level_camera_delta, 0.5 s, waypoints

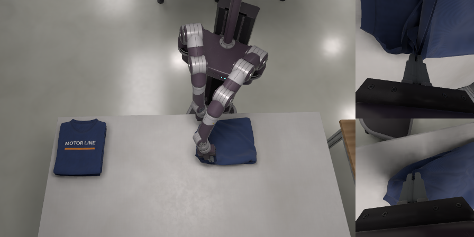R 177 1671 777, 34 94 1, 94 -34 1, 4. L 183 1668 533, 34 92 -19, 94 -34 1, 3. Base. Camera 1732, -1 90 43, 100 1 0

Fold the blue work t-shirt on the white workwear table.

R494516500500500496496 L493516500498501496497 B500500500
